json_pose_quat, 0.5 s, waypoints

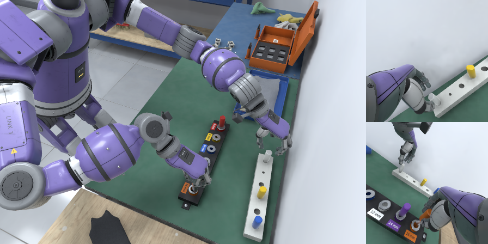R 530 -157 89, 7 0 -100, 100 0 7, 12, tips 15 34 124, 24 61 125, 6 61 124, -10 43 55. L 708 35 97, 7 0 -100, -100 0 -7, 35, tips 15 -22 124, 24 -72 125, 6 -72 125, -10 -40 66. Base. Camera 648 -516 731, -27 63 -73, 92 40 0
{"right": {"position": [0.530, -0.157, 0.089], "rotation": [0.026, 0.707, 0.707, 0.023], "gripper": 0.012, "thumb": [0.015, 0.034, 0.124], "index": [0.024, 0.061, 0.125], "middle": [0.006, 0.061, 0.124], "ring": [-0.010, 0.043, 0.055]}, "left": {"position": [0.708, 0.035, 0.097], "rotation": [0.024, -0.707, 0.706, -0.023], "gripper": 0.035, "thumb": [0.015, -0.022, 0.124], "index": [0.024, -0.072, 0.125], "middle": [0.006, -0.072, 0.125], "ring": [-0.010, -0.040, 0.066]}, "base": [0.000, 0.000, 0.000]}

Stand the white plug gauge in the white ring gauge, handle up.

{"right": {"position": [0.526, -0.157, 0.087], "rotation": [0.025, 0.706, 0.707, 0.023], "gripper": 0.000, "thumb": [0.016, 0.045, 0.120], "index": [0.022, 0.054, 0.123], "middle": [0.006, 0.057, 0.122]}, "left": {"position": [0.710, 0.034, 0.095], "rotation": [0.025, -0.707, 0.706, -0.026], "thumb": [0.015, -0.023, 0.124], "index": [0.024, -0.071, 0.125], "middle": [0.006, -0.071, 0.125]}}
